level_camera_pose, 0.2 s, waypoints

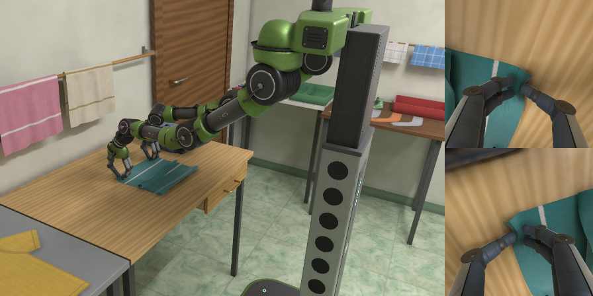R -300 817 1680, 4 100 -3, 77 -5 -63, 10, tips 0 -14 142, 12 13 144, -12 13 144. L -395 817 1492, 5 100 -1, -96 5 28, 9, tips 0 12 142, 12 -15 144, -12 -14 144. Base. Camera 1631, 2 41 91, 100 -5 0
R425704670504600497577495437010t500500500i500500500m500500500 L401704623505600499404505528009t500500500i500500500m500500500 B500500500

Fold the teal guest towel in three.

R426705669504600497577495437000t500520490i500484493m500484493 L403705623505600499404505528000t500481490i500517493m500516493
